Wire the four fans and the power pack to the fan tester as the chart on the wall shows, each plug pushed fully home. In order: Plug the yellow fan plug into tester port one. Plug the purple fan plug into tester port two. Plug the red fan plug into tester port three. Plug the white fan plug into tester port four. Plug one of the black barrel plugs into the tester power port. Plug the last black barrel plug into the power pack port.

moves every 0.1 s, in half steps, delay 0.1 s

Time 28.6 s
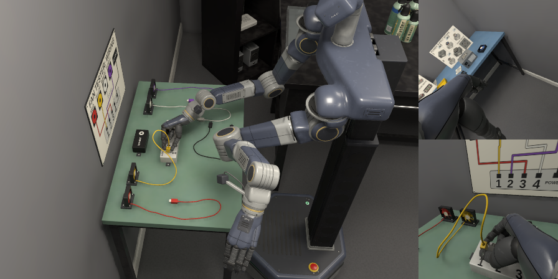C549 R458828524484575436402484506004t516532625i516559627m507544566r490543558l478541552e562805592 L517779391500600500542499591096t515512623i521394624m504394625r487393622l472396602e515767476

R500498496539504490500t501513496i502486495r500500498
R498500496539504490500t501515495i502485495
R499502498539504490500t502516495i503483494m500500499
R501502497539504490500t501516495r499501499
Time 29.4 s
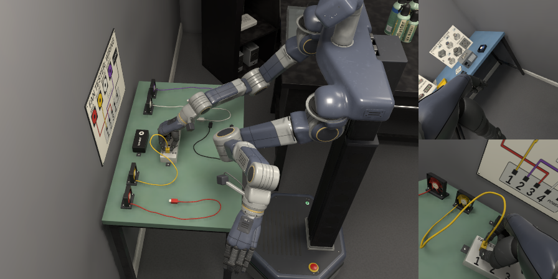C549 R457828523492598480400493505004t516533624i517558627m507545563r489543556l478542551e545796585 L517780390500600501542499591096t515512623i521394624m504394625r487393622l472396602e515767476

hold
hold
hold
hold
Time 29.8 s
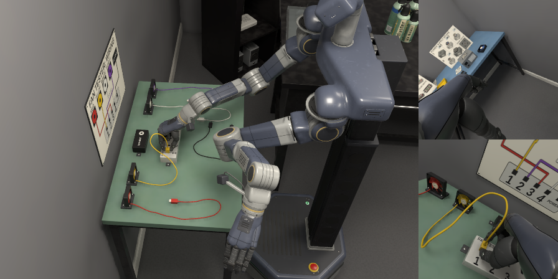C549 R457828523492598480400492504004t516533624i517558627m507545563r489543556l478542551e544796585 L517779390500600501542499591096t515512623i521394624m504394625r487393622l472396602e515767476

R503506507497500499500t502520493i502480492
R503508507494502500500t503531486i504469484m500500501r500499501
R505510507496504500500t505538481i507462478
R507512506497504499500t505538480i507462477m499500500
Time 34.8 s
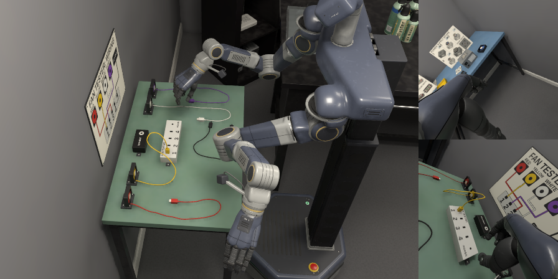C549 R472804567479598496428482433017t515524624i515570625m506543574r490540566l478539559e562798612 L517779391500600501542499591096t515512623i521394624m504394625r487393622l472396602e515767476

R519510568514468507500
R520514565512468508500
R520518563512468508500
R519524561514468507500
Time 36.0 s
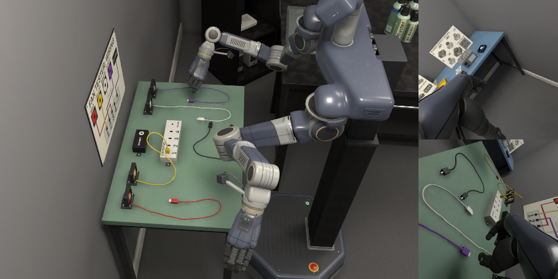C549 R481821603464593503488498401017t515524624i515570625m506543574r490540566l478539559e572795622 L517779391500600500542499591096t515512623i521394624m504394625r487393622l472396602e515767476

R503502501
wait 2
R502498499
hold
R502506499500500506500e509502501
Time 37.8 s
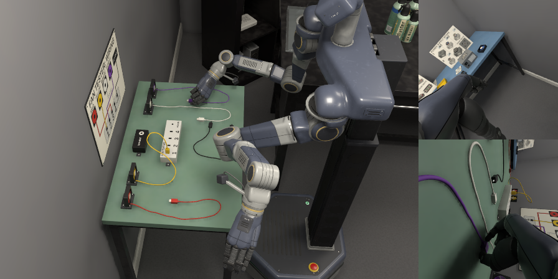C549 R479840604429570508489500401011t515528624i515565625m506543574r490540566l478539559e587808603 L517779391500600500542499591096t515512623i521394624m504394625r487393622l472396602e515767476

Rt500504500i500494500
R502502499t500504500i501493499
Rt500504500i501492499
Rt500504500i501492499
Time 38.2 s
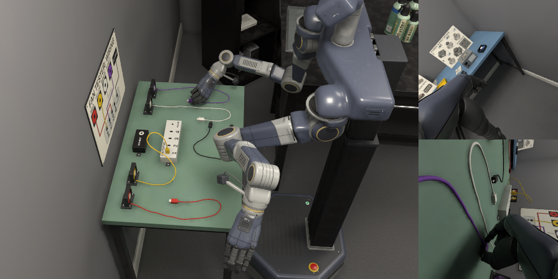C549 R479840604429570508489500401006t515532624i515562626m506543574r490540566l478539559e587808603 L517779391500600501542499591096t515512623i521394624m504394625r487393622l472396602e515767476

Rt501502499i501495498
Rt501508498i502490497m500500498r500500498l501501499
R501494502t501513496i502485495m500500497r500500497l501501497
R501476497499500498500t501514496i502485495m500500497
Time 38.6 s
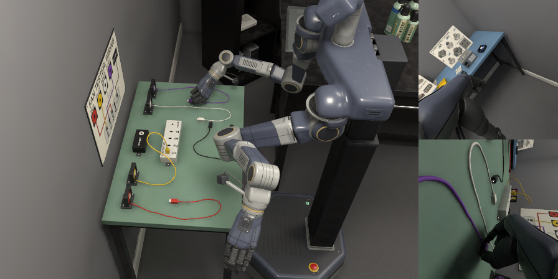C549 R479840604429570508489500401005t515532624i516560626m506543574r490540566l479539559e587808603 L517779391500600501542499591096t515512623i521394624m504394625r487393622l472396602e515767476

R500460494493504494500t501513496i502487496m500500497r500500497l501500497
R498452490486512488500t501509498i501492498m500500497r500500497
R495448489480518484500t501507498i501493498m500500497l500500498
R495446487478520483500m500500497r500500497l500500498e485488526
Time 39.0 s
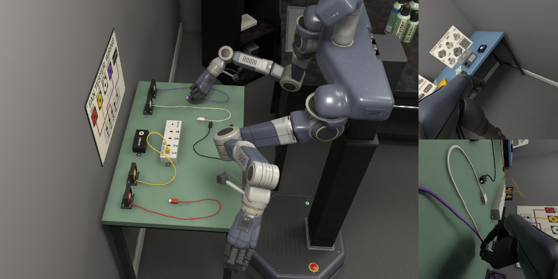C549 R479833603433574507484496401004t515533624i516559626m506544570r490540562l479539555e586807605 L517779391500600500542499591096t515512623i521394624m504394625r487393622l472396602e515767476

R493448483477520481500m500500497l500501498
R492450480477520481500m500500497r500501498
R492452475475520482500
R490454472475522482500
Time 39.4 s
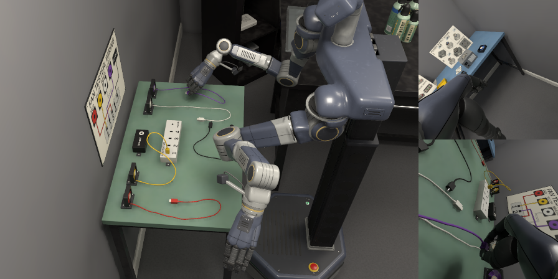C549 R477822599445584503468483407004t515532624i516559626m506544566r490540559l479540553e582805610 L517779391500600500542499591096t515512623i521394624m504394625r487393622l472396602e515767476

R489456468478522483500
R488460466478520483500
R487464462475520482500
R488470460475520482500
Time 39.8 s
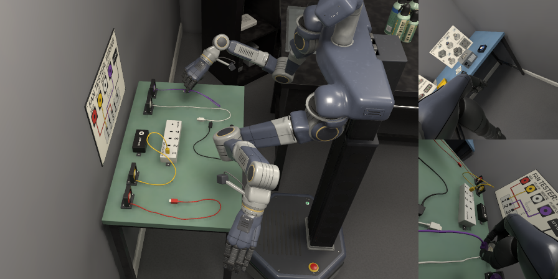C549 R475812591459591494448472419004t515532624i516559626m506544565r490541559l479540553e576802612 L517779391500600500542499591096t515512623i521394624m504394625r487393622l472396602e515767476

R487474458477522481500
R486478456477522481500
R486482456477520481500
R485484454476520484500
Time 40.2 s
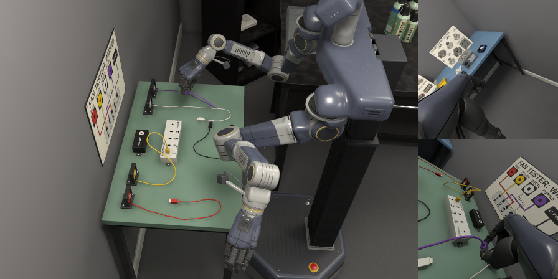C549 R472808582470594485434468433004t515532624i516559626m506544565r490541559l479540553e572801612 L517779391500600500542499591096t515512623i521394624m504394625r487393622l472396602e515767476

R485488452476522484500
R485492452477520481500e479494496
R485494454477520481500e477494497
R485498454477522481500
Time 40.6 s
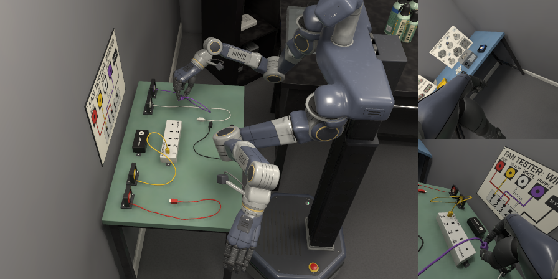C549 R468805571480594472420467450004t515532624i516559626m506544565r490541559l479540553e567800611 L517779391500600500542499591096t515512623i521394624m504394625r487393622l472396602e515767476

R485498452475522482500
R486500452475520482500
R487504453478520483500
R487506453478520483500
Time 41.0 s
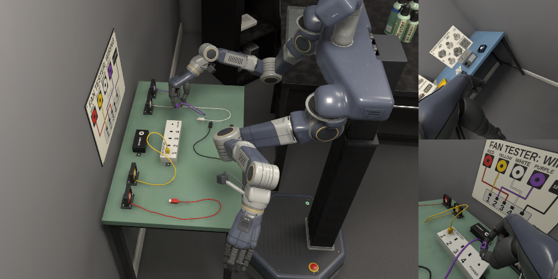C549 R465805560488590457409473469004t515532624i516559626m506544565r490541559l479540553e562801608 L517779391500600500542499591096t515512623i521394624m504394625r487393622l472396602e515767476

R487508453475522482500
R487510453475522482500
R486514456477520481500
R487520458477520481500
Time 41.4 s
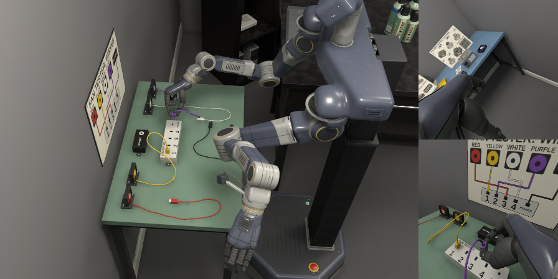C549 R462807549492582444402483489004t515532624i516559626m506544565r490541559l479540553e560801603 L517779391500600500542499591096t515512623i521394624m504394625r487393622l472396602e515767476

R489528457478520483500
R489536459480518484500
R492544464485514489500
R495554472
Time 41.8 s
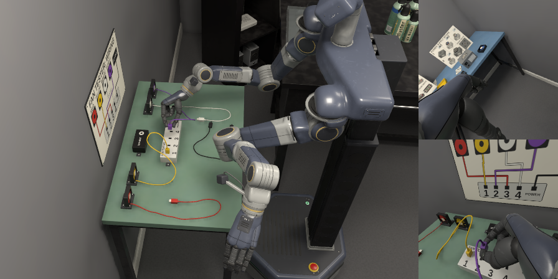C549 R458813539494573432400496505004t515532624i516559626m506544565r490541559l479540553e558803597 L517779391500600500542499591096t515512623i521394624m504394625r487393622l472396602e515767476

R497552482i501493498r500501499l500501500e502502495
R501538493
R503520501
R503508501
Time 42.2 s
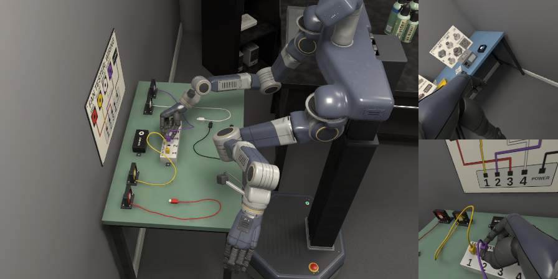C549 R457823534493571430400498508004t515532624i516559626m506544565r490542558l479541553e560804595 L517779390500600501542499591096t515512623i521394624m504394625r487393622l472396602e515767476

hold
hold
R504502498500504506500
R506506498501506513500
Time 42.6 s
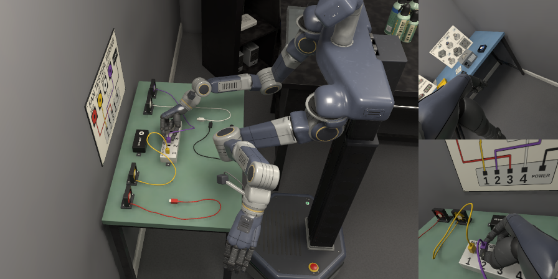C549 R457825534493571430400498508004t515532624i516559626m506544565r490542558l478541553e560804595 L517779391500600501542499591096t515512623i521394624m504394625r487393622l472396602e515767476

R506510500500504515500
R507512501502500514500
R504510500501500508500
R503508501
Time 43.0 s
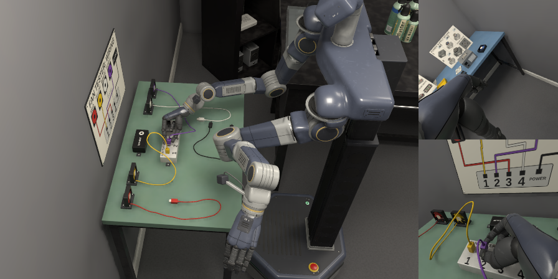C549 R458827533484570430401488510004t515532624i516559626m506544565r490542558l478541553e565806593 L517779390500600501542499591096t515512623i521394624m504394625r487393622l472396602e515767476

R503508501
R504506500502500499500
R506502498514500496500t501509498
R502500495525502492500t501510497i501491497m500501499r500501499l500500499
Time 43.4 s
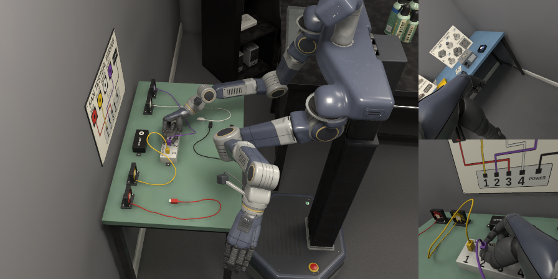C549 R458828534483570431401487511004t515532624i516559626m506544565r490542558l478541553e566807593 L517779391500600501542499591096t515512623i521394624m504394625r487393622l472396602e515767476

R500498496528504490500t502511497i502490497m500501498
R500498496531504491500t502513496i502488496r500501498
R500500496531504491500t502514496i502486495l500500499
R501500497531502491500t502515495i502485494m500500499
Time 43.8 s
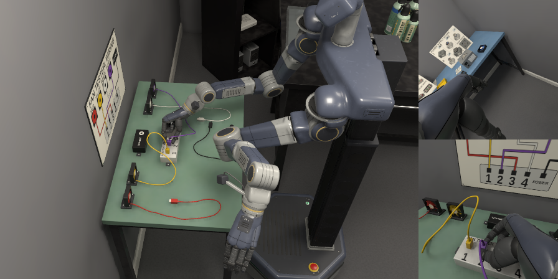C549 R458828533486584447401490510004t515533624i516559626m506545564r490543557l478541552e561805592 L517779390500600501542499591096t515512623i521394624m504394625r487393622l472396602e515767476

R501500497531502491500
R501502497530502490500
R501502497530502490500i502486495
R500502500529502492500
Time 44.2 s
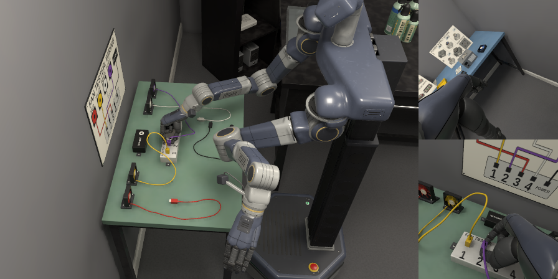C549 R458828533491594468401494510004t516533624i516559626m507545563r490543556l478541551e552801590 L517779390500600501542499591096t515512623i521394624m504394625r487393622l472396602e515767476

R501502502519502494500t501514496i503484495
hold
R503504503502500499500
hold
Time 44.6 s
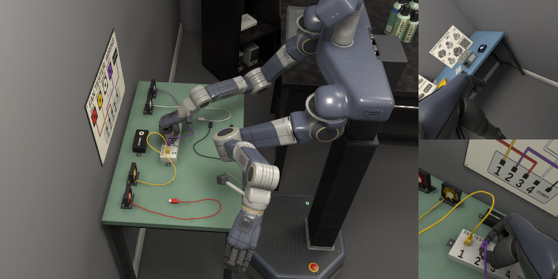C549 R457828533494598481401496511004t516533624i517559626m507545563r490543556l478541551e547798588 L517780390500600501542499591096t515512623i521394624m504394625r487393622l472396602e515767476

Rt501519494i502480492
R504506505496500500500t503531487i505469484m500500501r499500501l501500501
R506508508489500500500t504538481i508463478r499500500l501500500
R508510508491504499500i508462478
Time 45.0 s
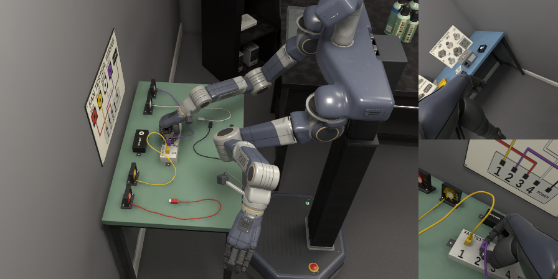C549 R457828533493598480401496511003t516533624i516558626m507545563r490543556l478541551e547798588 L517779390500600501542499591096t515512623i521394624m504394625r487393622l472396602e515767476

Rr500500499
R503512503501498497500m500500499
R502514504502492499500t504538481l500501500
R504514505500498500500
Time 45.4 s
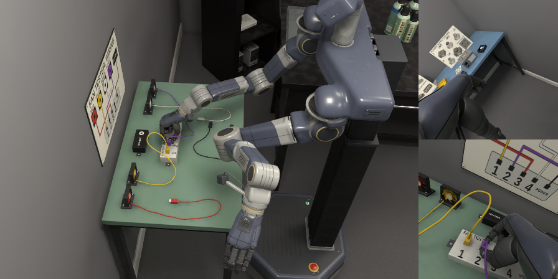C549 R457828533493597476401496511003t516534624i516558626m507545563r490543556l478541551e549799589 L517779390500600501542499591096t515512623i521394624m504394625r487393622l472396602e515767476

R508516503500506500500e505504502
R505518502502502499500e502502504
R502518504502494499500e502500504
R503522503500498500500e507504501
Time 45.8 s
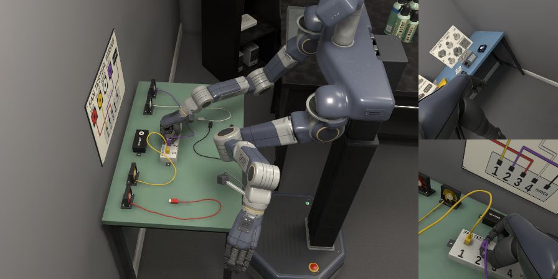C549 R458829533491597476401494511003t516534624i516558626m507545563r490543556l478542551e549799589 L518779390500600501542499591096t515512623i521394624m504394625r487393622l472396602e515767476

R508524503501506502500
R505522502
R504526500501500497500
R505528502502498499500
